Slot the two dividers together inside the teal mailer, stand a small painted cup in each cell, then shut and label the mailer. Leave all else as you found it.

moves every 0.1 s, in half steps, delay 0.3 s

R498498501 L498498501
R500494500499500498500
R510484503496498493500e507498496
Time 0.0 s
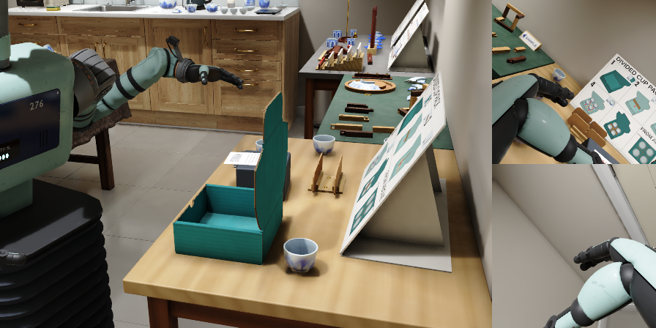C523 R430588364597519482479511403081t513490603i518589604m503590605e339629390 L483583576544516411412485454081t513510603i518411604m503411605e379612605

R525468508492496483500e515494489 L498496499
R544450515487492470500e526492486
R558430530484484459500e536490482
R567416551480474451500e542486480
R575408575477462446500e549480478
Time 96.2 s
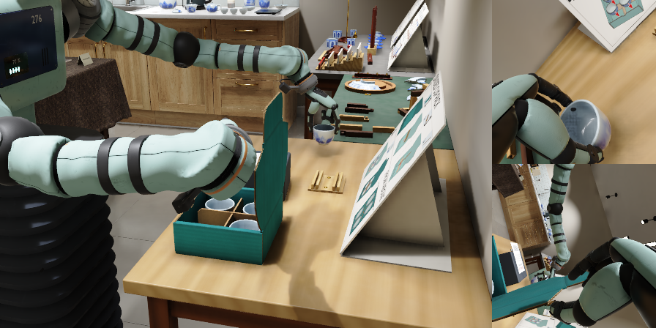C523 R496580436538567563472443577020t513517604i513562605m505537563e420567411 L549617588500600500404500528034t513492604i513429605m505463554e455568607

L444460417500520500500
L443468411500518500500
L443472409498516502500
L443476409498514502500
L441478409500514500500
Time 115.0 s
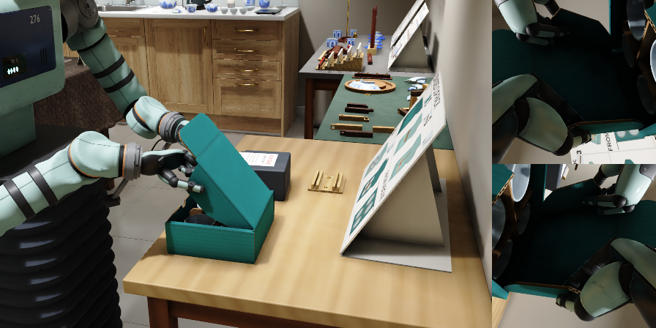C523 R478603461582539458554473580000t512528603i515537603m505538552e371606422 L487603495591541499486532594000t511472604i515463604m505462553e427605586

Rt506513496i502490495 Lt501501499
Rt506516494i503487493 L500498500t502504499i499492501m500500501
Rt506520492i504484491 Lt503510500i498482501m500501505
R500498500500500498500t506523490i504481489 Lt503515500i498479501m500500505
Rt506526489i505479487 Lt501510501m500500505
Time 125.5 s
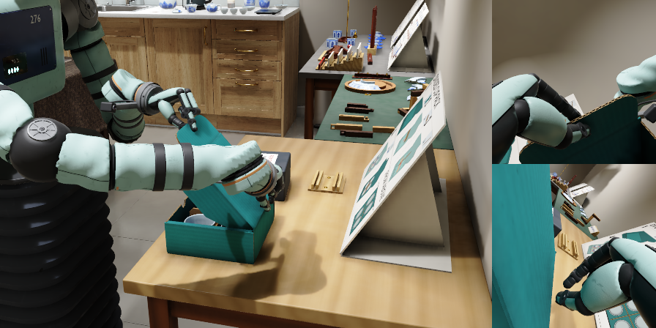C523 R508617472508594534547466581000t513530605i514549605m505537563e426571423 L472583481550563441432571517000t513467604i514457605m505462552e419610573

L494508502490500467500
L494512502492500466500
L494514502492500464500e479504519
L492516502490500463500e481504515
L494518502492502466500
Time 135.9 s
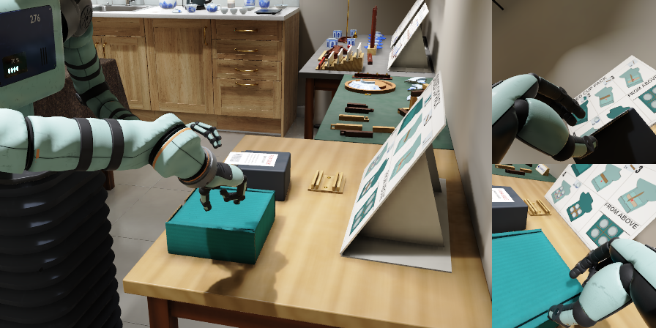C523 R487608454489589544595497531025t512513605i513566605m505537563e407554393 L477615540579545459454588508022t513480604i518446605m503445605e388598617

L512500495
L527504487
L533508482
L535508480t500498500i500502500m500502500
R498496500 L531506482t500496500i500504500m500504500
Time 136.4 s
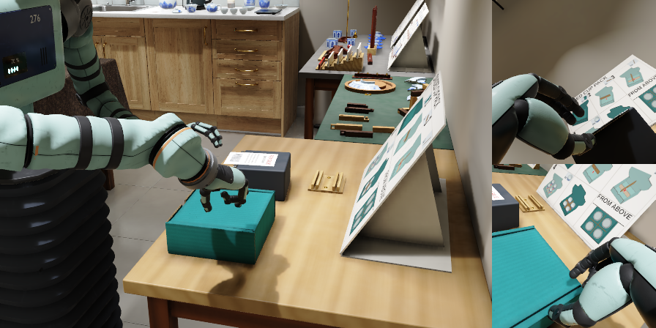C523 R487608453487588545596500527025t512513605i513566605m505537563e407553393 L478615540579545459454588508022t513478604i518444605m503443605e389599616

L525504487t500496500i500504500
L512502495t500496500i500504500m500504500
L502498498t500497500i500505500m500504500
Lt500497500m500504500
Lt500497500i500505500m500504500
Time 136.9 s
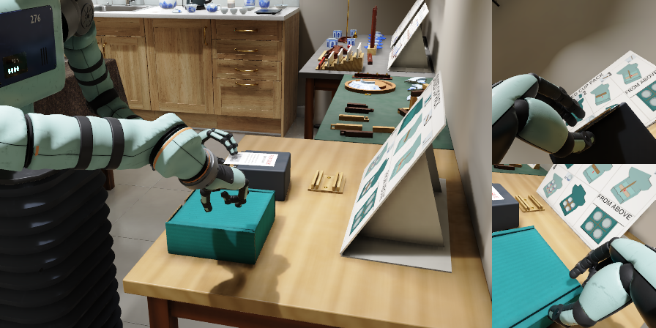C523 R487608453487588545596500527025t512513605i513566605m505537563e407553393 L487618535579545459454588508017t513476604i518446605m503446605e397603611

Lt500496500i500505500m500504500
Li500505500m500504500
Lt500496500i500505500m500502500
Lt499496500i500503500m500499500
Li500500499
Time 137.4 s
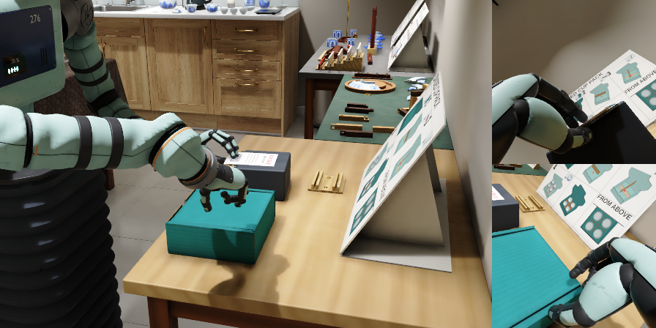C523 R487608453487588545596500527025t512513605i513566605m505537563e407553393 L488618535579545459454588508006t513471604i518453605m503452605e397603610

Lt500499500i499503499m500501500
Lt501495498i499507498m500503499
Lt501491496i499511496m500505498
L498488500t502487495i499512495m500505498
L498472500
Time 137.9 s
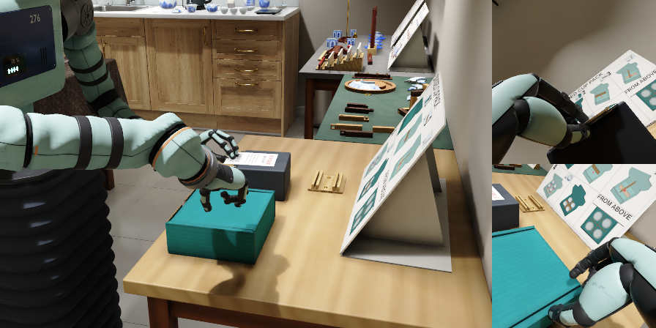C523 R487608453487588545596500527025t512513605i513566605m505537563e407553393 L488618535579545459454588508002t513468605i518454606m503451605e397603610

L494454502
L486440503
L480430503
L478420503e493492514
L481428489498500498500e506496506
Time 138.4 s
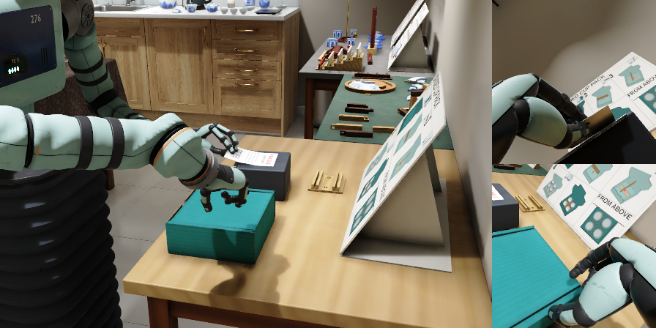C523 R488608453487588545596500527025t512513605i513566605m505537563e407553393 L488613535579545459454588508000t513465604i518458605m503455604e396603611

L488450467494500498500e515512483
L493474442492500498500e518528453
L494492418494500498500e522538429
L493504402496500498500e522538415
L491508395496500498500e523534409
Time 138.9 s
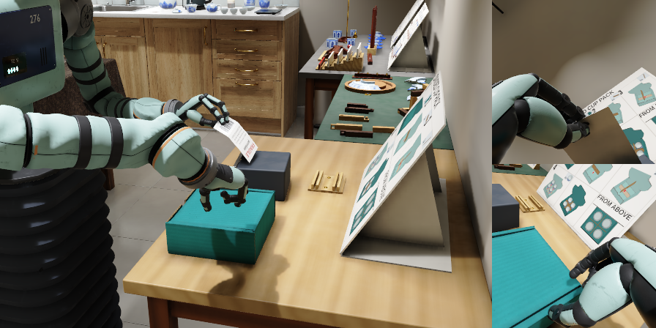C523 R487608453487588545596500527025t512513605i513566605m505537563e407553393 L483596532579544458454589507000t513465604i518458605m503455605e395602612

L492508393e521528407
L492508393498500498500e519520407
L489506395e530510415
L489504399496502500500e538502422
L491502413496502500500e528500429
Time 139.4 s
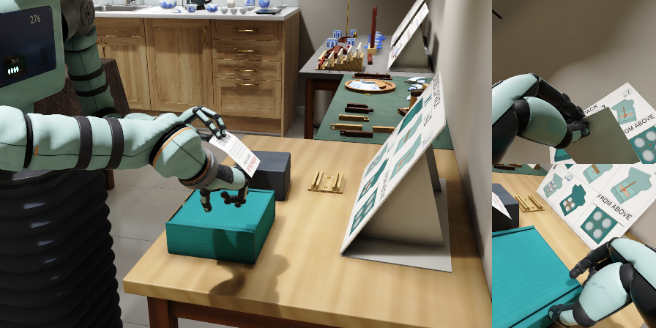C523 R487608453487588545596500527025t512513605i513566605m505537563e407553393 L483596508581541457456590503000t513465604i518458605m503455605e401612588

L491498437e515498447
L494498464
L495498486500500500500
hold
hold
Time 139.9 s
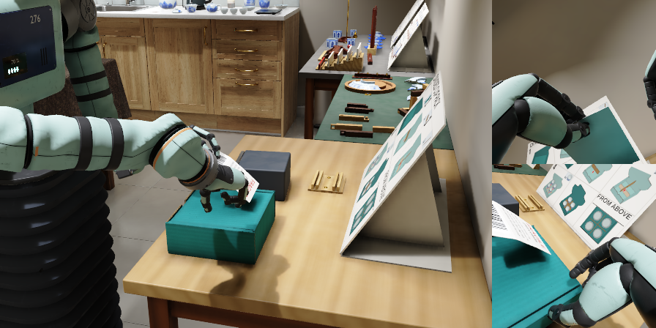C523 R487608453487588545596500527025t512513605i513566605m505537563e407553393 L481598480581539456457590500000t513465604i518458605m503455605e407613568

L500498502
hold
hold
L500512504494500502500
L502528504490498501500
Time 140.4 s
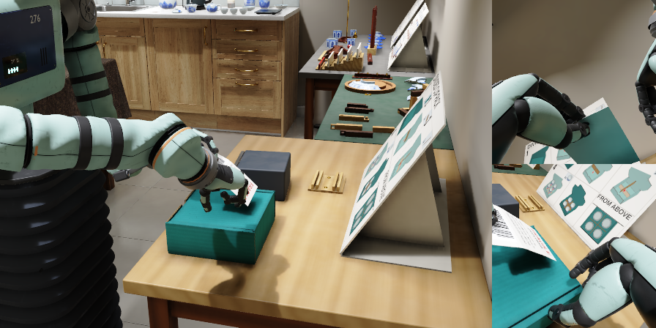C523 R487608453487588545596500527025t512513605i513566605m505537563e407553393 L480598478581539456457590500000t513465604i518458605m503455605e407613566

L498532506492498500500
R500498506 L492532506496500498500
R503502524 L486532507498500496500
R508504546 L482532507498500494500
R513508563 L484534507498500494500
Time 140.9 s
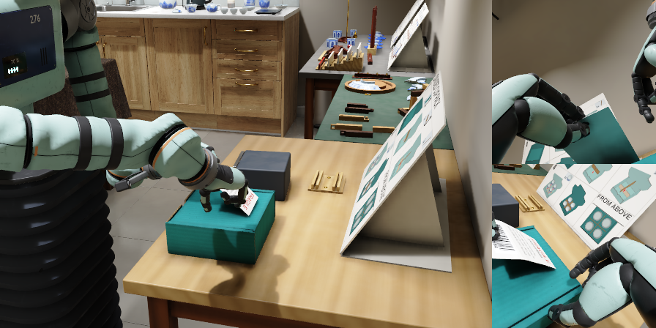C523 R487608453487588545596500527025t512513605i513566605m505537563e407553393 L480604478581537455457590495000t513465604i518458605m503455605e407613566

R514510571 L486534507498500494500
R512512569 L490532505498500494500
R511514561 L492528504500500494500
R506522542e525512527 L494514504
R503526526 L496502502500500500500
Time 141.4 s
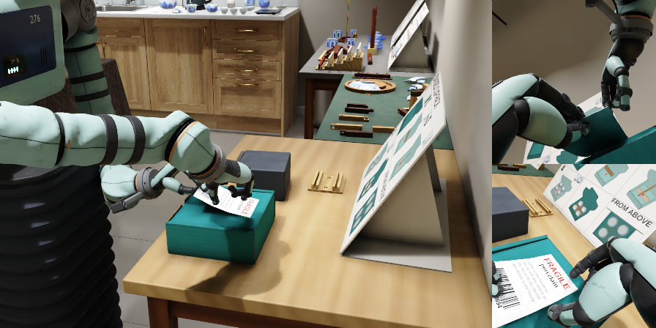C523 R490611467487588545596501527025t512513605i513566605m505537563e414554399 L476614480583531455462592494000t513465604i518458605m503455605e406613568

R501524512
R500518504
R498508502
R496506502
hold
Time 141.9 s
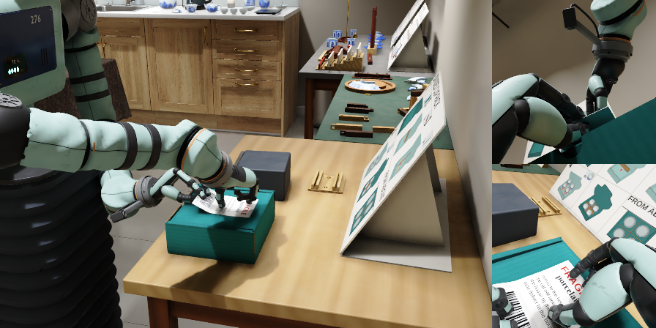C523 R492617475487588545596500527025t513513605i513565605m505537563e419558405 L476617480584530455464593494000t513465604i518458605m503455605e406613567

hold
Lt501494498i499504498m500502499
Rt499500499i499501500 L500496502t501500500i500501500m500501500
Lt500501500i500499500m500499500
Lt500502500i500499500m500498500
